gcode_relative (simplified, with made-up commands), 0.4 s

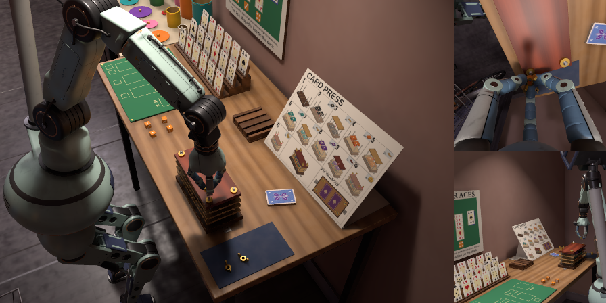R 251 -382 177, 0 0 -100, 67 -75 0, 10, tips 0 -15 146, 12 7 146, -9 6 146. Base. Camera -50 -1092 1079, 32 63 -71, 89 -45 0

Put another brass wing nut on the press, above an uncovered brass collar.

G91 G1 X-0.1 Y-3.8 Z-15.1 A1.6 B-0.6 C0.1 S0.0
M100 (thumb) 1.0 0.3 -0.1
M100 (middle) -0.3 1.0 0.4
